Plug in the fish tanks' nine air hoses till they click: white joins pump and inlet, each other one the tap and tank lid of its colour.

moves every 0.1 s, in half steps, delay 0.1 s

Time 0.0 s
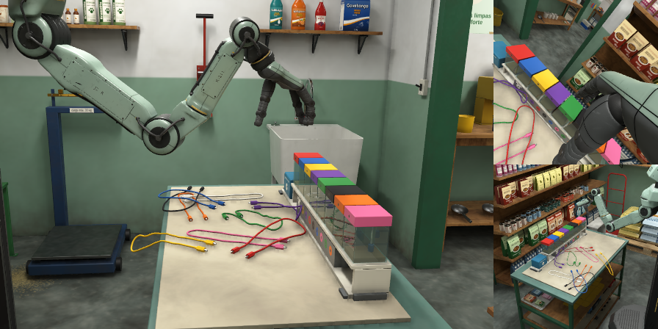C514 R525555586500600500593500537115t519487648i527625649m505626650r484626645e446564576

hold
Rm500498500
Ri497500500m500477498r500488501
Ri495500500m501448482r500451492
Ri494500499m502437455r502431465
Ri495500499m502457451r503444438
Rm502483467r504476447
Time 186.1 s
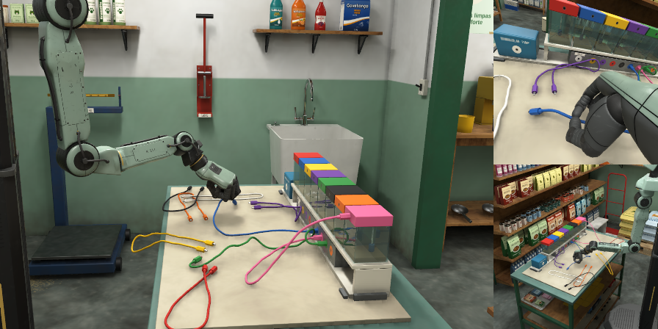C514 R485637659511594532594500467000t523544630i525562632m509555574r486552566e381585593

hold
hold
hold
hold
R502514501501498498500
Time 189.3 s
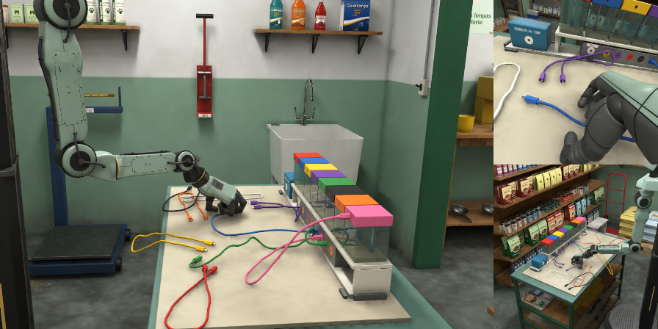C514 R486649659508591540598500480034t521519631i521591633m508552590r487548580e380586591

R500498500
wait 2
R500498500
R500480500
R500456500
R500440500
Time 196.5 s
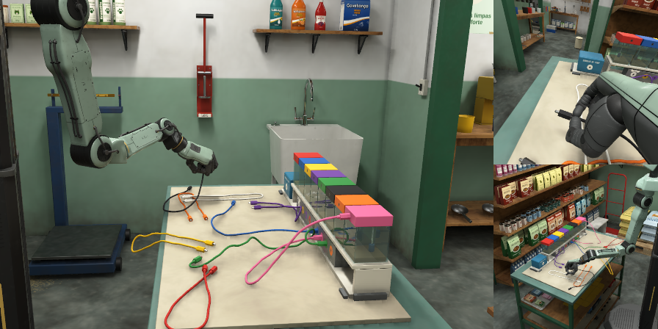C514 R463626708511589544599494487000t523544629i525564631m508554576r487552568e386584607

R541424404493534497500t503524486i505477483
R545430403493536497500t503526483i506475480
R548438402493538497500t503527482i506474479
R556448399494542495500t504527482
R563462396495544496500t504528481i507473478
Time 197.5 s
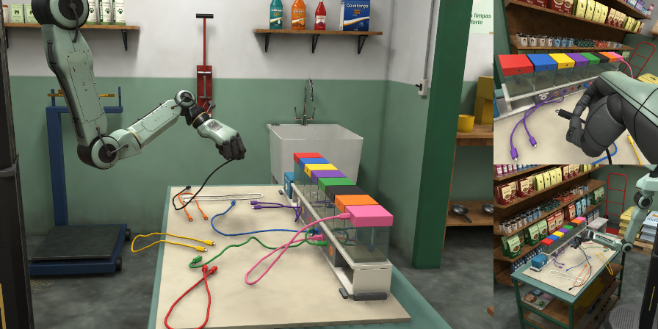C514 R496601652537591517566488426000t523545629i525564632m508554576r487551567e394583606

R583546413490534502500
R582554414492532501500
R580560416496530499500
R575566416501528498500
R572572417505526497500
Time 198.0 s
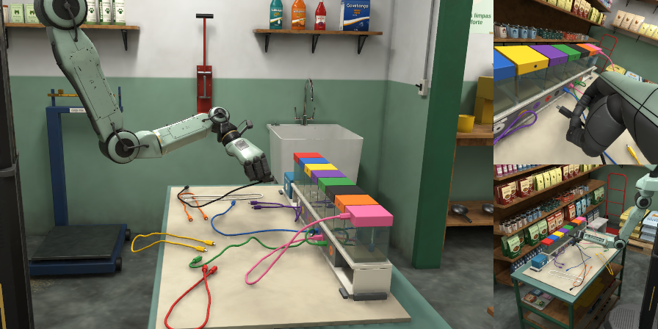C514 R518615628537593500540484410000t523546629i525564632m508554576r487551567e408579609

R566576414511524493500
R559578417513524493500
R550570428513522493500
R545556441513518493500
R534534463508512496500
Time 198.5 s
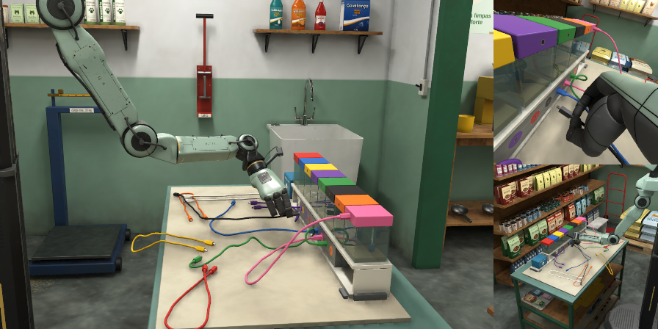C514 R536635606541591500518493402000t523546629i525564632m508554576r487551567e423573606

R527512486
R514502498501502498500
Rt504526482i507474478
Rt503523485i506477482m500500498r500501499
Rt502519489i505480486m500501497r500501498
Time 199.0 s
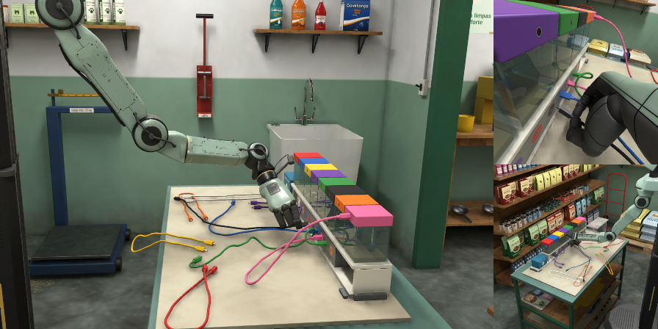C514 R542640601543590502512497401000t523546629i525564632m508554576r487551567e430569606

Rt501515492i503484489
Rt501514493i503485490m501500500
R500502500500496500500m500499501r500500501
R503508500500486503500
R504512498499478504500
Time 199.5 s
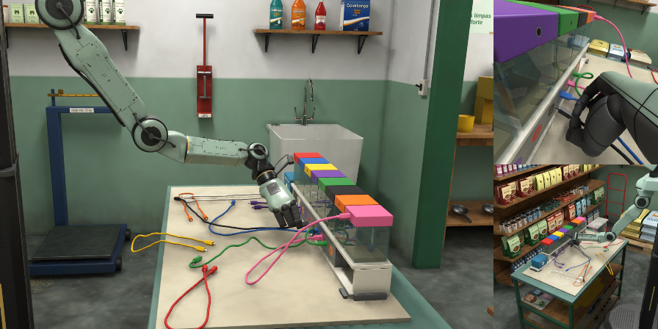C514 R542640601543590502513497401000t524545629i526564632m509555574r487552566e430570606

R503508500498484503500
Rt501514492m500500501
hold
hold
R504498501503500500500
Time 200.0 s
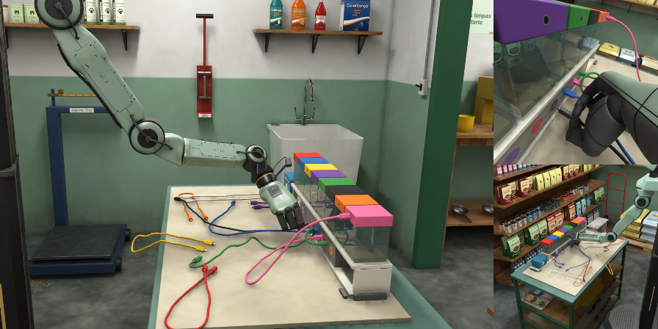C514 R542641601540591506523496403000t524545629i526564632m508554575r487552566e428571604

R507496501
R510496500
R512498502
hold
Rt501517490i503482487m500500501r500499501
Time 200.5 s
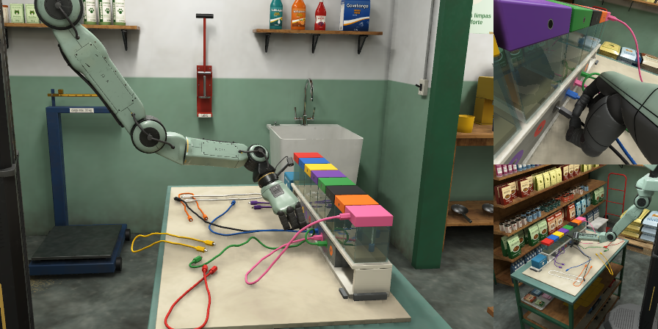C514 R544641602540592507523497403000t523545629i526564632m508554575r487552567e430570604

Rt502520488i504480485
Rt503522486i505477483
R507498501t503525484i506475480
R507498501t504528481i507472477
R510498500
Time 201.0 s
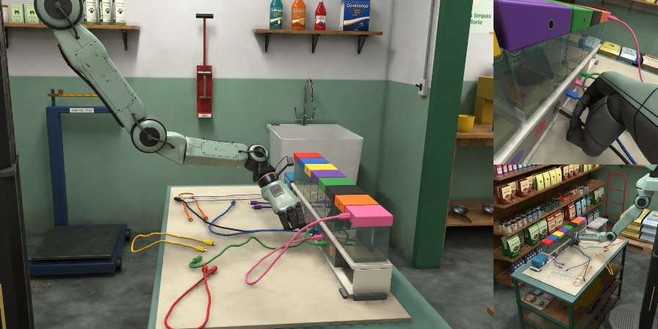C514 R544641602540591507523497403000t523546629i525564632m508554576r487551567e430570604

R512496502
hold
R513494503
hold
hold
R500498500
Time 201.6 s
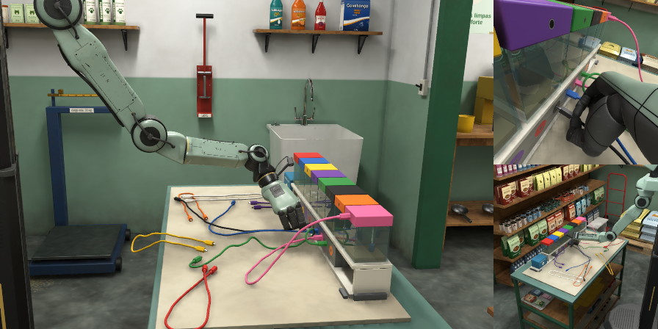C514 R544641602540591507523497403000t523546629i525564632m508554576r487551567e430569604

R488500498
R484502497
R486500499t503525484i506475480m500500499r500501499
Rt502521487i505478484m500501497r500501498
Rt502517490i504482487
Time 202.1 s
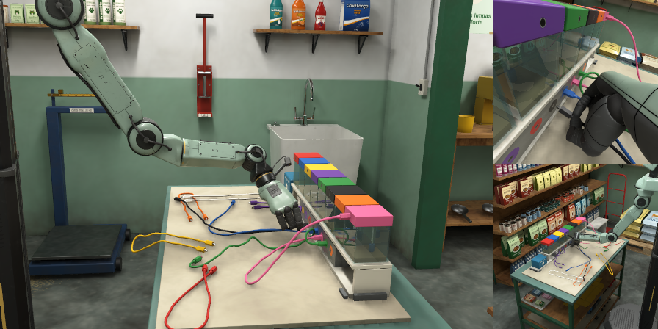C514 R541641601540591507523497403000t523546629i525564632m508554576r487552567e427572604

Rt501514493i503485490m500500499
Rm500499501
hold
Rt501514492m500500502r500500501
R503498502
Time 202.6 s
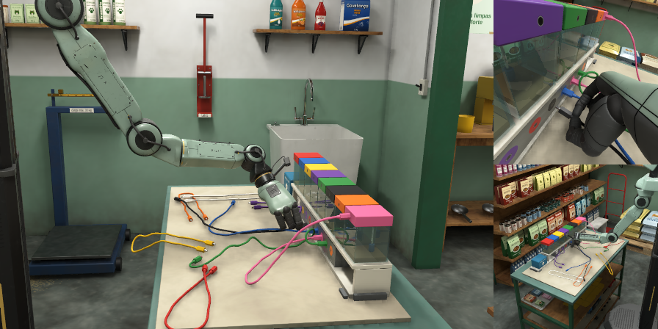C514 R541641601540591507523497403000t523545629i526564632m508554574r487552566e426572604

R509496505
R510498503
R509500502
R510500500
R510498500
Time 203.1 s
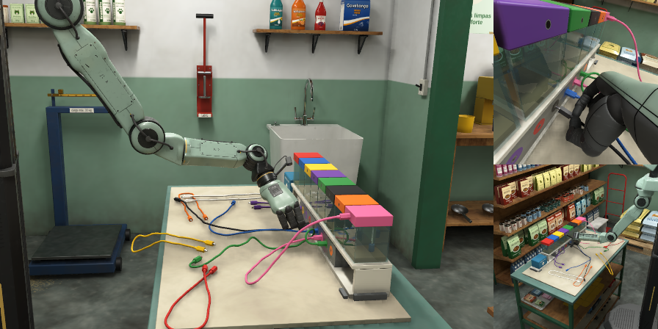C514 R543641602540591507523497403000t523545629i526564632m508555575r487552566e428571604

R507498501
Rt501517490i503482487r500499501
Rt502520488i504480485
R507498501t503522486i505477483
Rt503526483i506474479
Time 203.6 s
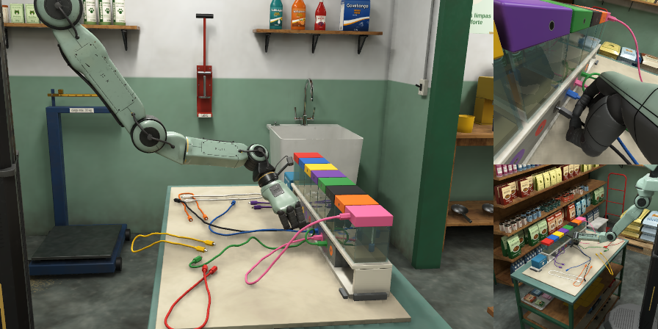C514 R544641602540591507523497403000t523545629i525564632m508555575r487552567e430570604

R510496500t504528481i507472477
hold
R513496500
hold
hold
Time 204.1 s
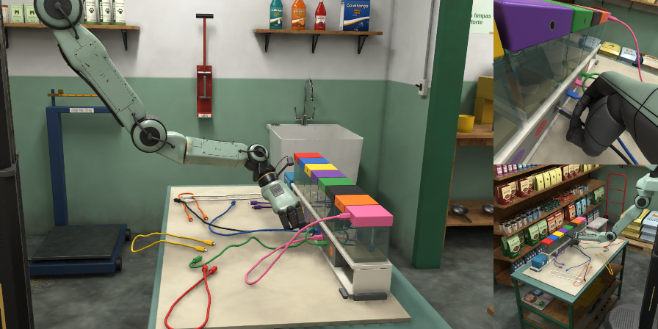C514 R544641602540592507524497403000t523546629i525564632m508555575r487551567e430569604

hold
R497496500
R487496500
R483502499
R486500499t503525484i506475480r500501499
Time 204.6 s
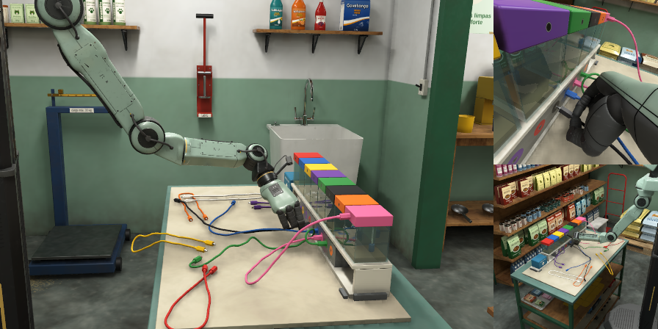C514 R543640602540591507524497403000t523546629i525564632m508555575r487551567e428571604

Rt502521487i505478484m500500498r500501498
R497500500t502517490i504482487m500501497
Rt501514492i503485489m500500499
hold
hold
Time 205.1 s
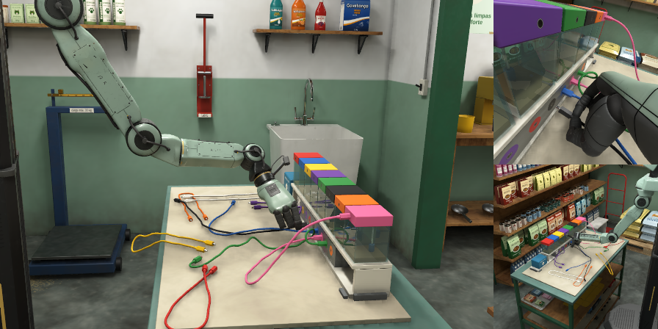C514 R541641602540591507523497403000t523546629i525564632m508555573r487552566e426572604

Rm500500502r500500501
hold
R506498502
R510496503
R510498503
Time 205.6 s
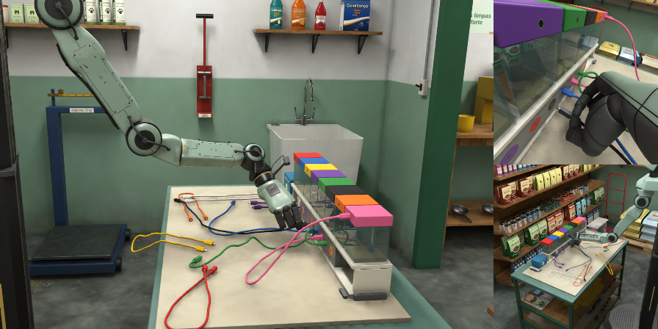C514 R541640602540591507523497403000t524545629i526564632m508555575r486552566e427572604

R507500501
R510498500
R510498500
R507498501
Rt501517490i503482487r500499501
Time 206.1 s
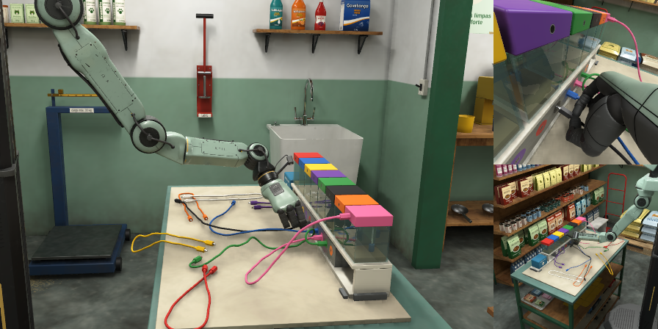C514 R544640602540591507523497403000t523545629i526564632m508555576r486552566e429570604

Rt502520488i504480485
Rt503522486i505477483
Rt503526483i506474479
R507498501t504528481i507472477
R510498500
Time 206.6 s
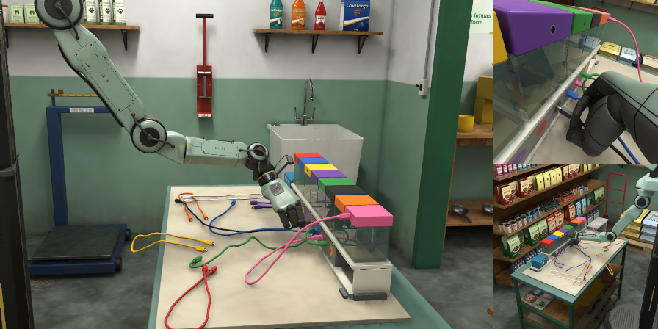C514 R544640602540591507523497403000t523546629i525564632m508555576r487551567e429570605

hold
hold
R496498499
R484498500
R480502499t504526482i507473478
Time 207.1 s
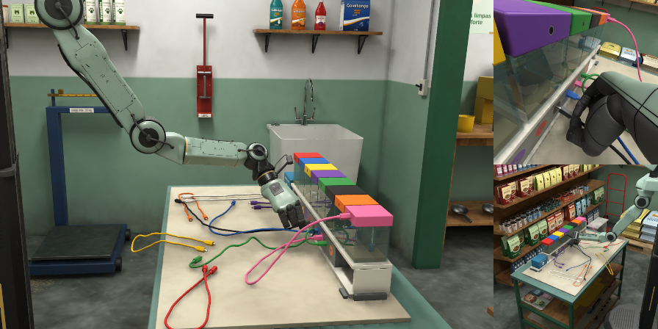C514 R543640602540591507524497403000t523546629i525564632m508555576r487551567e429570604

R486500499t503523485i506476482m500500499r500501499
Rt502519488i505480485m500501497r500501498
Rt502515491i504483488
Rt501514492i503485489m500499500
Rr500500501
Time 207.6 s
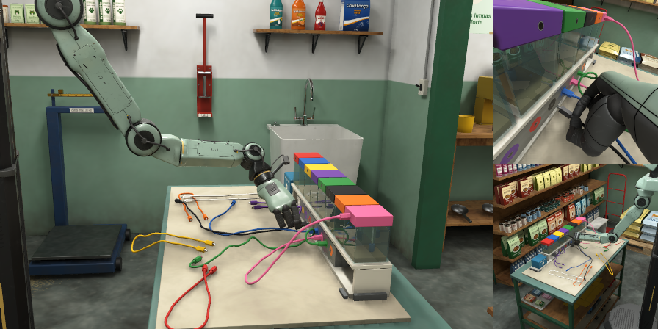C514 R541640602540591507523497403000t523546629i525564632m508556573r486552566e426572604

hold
hold
R506500499
R513502500m500500501
R513502500
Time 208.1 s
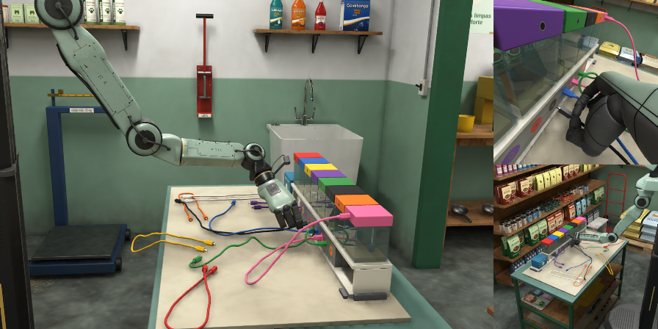C514 R542640602540591507523497403000t523545629i526564632m508554574r486552567e426572604

R508502499
R508500499
R510500500
hold
Rt501517490i503482487m500500501r500499501
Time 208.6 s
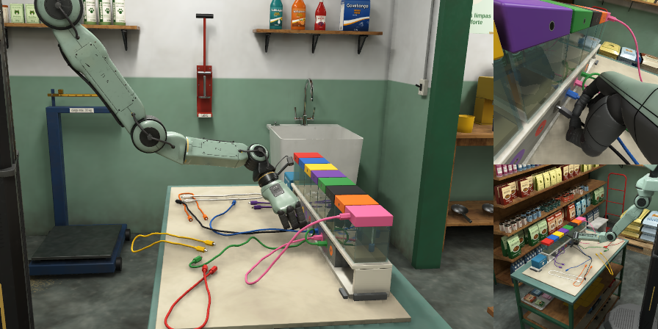C514 R544641602540591507523497403000t523545629i526564632m508554575r486552567e430570604

Rt502520488i504480485
Rt503522486i505477483
Rt504526483i506474479
R508498499t504528480i507472476
R511498499
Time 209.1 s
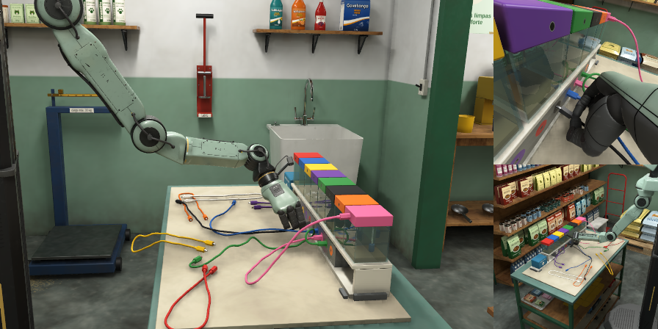C514 R544641602540591507523497403000t523546629i525564632m508554576r486551567e430570604

hold
Ri507472477
hold
hold
R496496502
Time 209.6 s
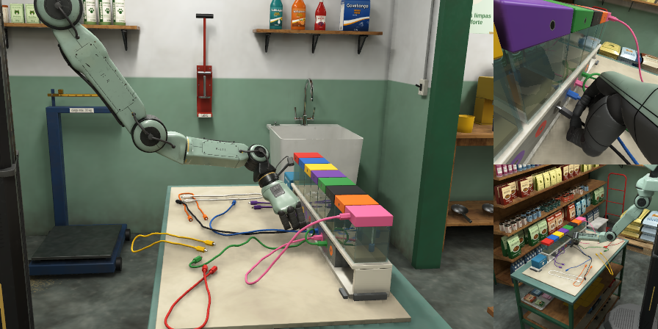C514 R544641602540591507523497403000t523546629i525564632m508554576r486551567e430569604

R483496502
R480500499
R487500500t503525484i506475480m500500499r500501499
R493500499t503521486i505478483m500501497r500501498
Rt502517490i504481487r500501498
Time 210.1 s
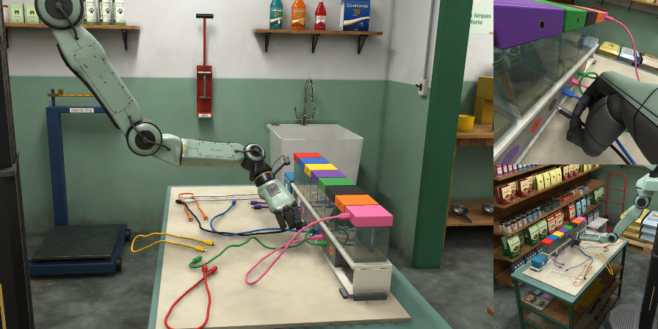C514 R541640602540591507523497403000t523546629i525564632m508554575r486552567e426572604

Rt501514492i503484489
Rm500500501r500500501
R501502498
R508508496
R513514493t501514492m500499501
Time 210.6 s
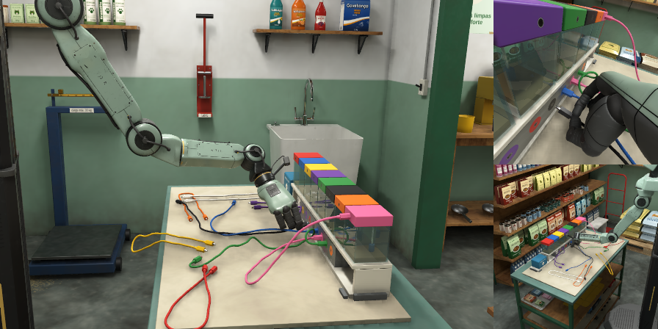C514 R541641602540591507523497403000t523546629i526564632m508555574r486552567e426572604

R515512494
R512504497
R510498500
R509498502
Rt501517490i503482487m500500501r500499501
